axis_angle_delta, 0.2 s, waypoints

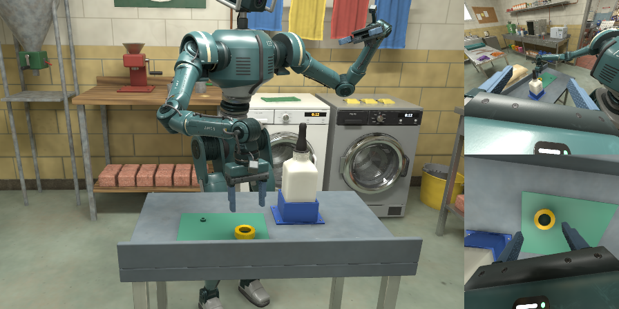R 553 -329 103, 8 0 -100, -18 -98 -1, 78. L 360 272 540, 22 -96 -14, -94 -17 -29, 110. Base. Camera 1321 -881 567, -79 52 -32, 54 84 1

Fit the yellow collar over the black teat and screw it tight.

right position: 0.1 -0.9 -4.3; rotation: 0.02 0.95 -0.31 5.2
left position: 0.0 0.0 0.0
base: 0.0 0.0 0.0
